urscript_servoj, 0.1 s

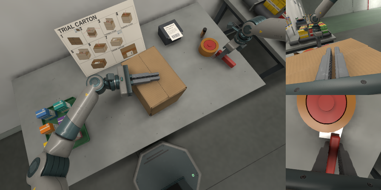R joints 83 66 -122 69 -76 49 -9, 568 -651 25, 9 1 -100, 14 -99 0, 22. L joints 55 17 -70 77 -43 53 -86, 564 -170 232, -29 -95 -13, -96 30 -1, 8. Torso joints 806. Base. Camera 349 -12 807, 28 -11 -95, -47 -88 -4
servoj([1.4447, 1.1468, -2.1216, 1.1963, -1.3319, 0.8466, -0.1629]) # right
rq_move(212) # right
servoj([0.9522, 0.2921, -1.2224, 1.3426, -0.7554, 0.9271, -1.4972]) # left
rq_move(239) # left
set_torso([0.806])
set_base([0.000, 0.000, 0.0000])

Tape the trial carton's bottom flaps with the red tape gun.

servoj([1.5553, 1.1518, -2.1307, 1.2393, -1.2942, 0.9926, -0.0935]) # right
rq_move(254) # right
servoj([0.9527, 0.2942, -1.2317, 1.3403, -0.7664, 0.9236, -1.4948]) # left
rq_move(237) # left
set_torso([0.807])
set_base([0.000, 0.000, -0.0001])
